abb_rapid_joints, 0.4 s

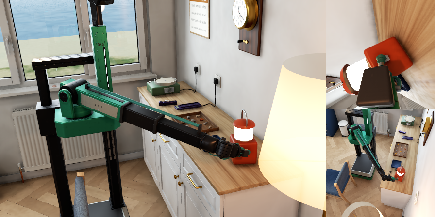R joints -46 78 167 209 68 -62 -1, 569 766 89, -32 85 -42, 15 -39 -91, 40. Torso joints 691. Camera 1834 -7 893, -90 25 -36, 29 96 -5
MoveAbsJ [-46.0,77.8,167.2,208.8,68.2,-62.2,-1.0], vmax, fine, tool0;
g_MoveTo 40.0;
Set_torso [691.2];

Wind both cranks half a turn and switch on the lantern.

MoveAbsJ [-43.8,81.3,146.2,187.1,65.1,-57.9,5.9], vmax, fine, tool0;
